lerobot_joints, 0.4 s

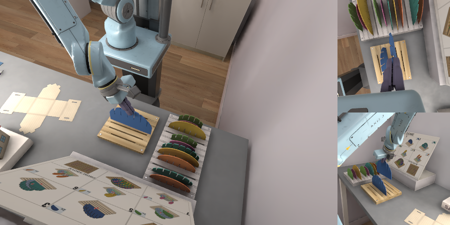R joints 18 44 56 113 -26 25 124, 500 270 968, 5 54 -84, 100 0 6, 1. Torso joints 532. Camera 779 448 1447, -56 -10 -82, -33 94 11
{"j1.pos": 17.8, "j2.pos": 44.2, "j3.pos": 55.9, "j4.pos": 113.5, "j5.pos": -26.0, "j6.pos": 24.5, "j7.pos": 123.7, "grip.pos": 1, "t1.pos": 531.9}

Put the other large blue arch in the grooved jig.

{"j1.pos": 17.8, "j2.pos": 45.4, "j3.pos": 50.4, "j4.pos": 121.6, "j5.pos": -25.8, "j6.pos": 13.4, "j7.pos": 125.3, "grip.pos": 0, "t1.pos": 532.9}
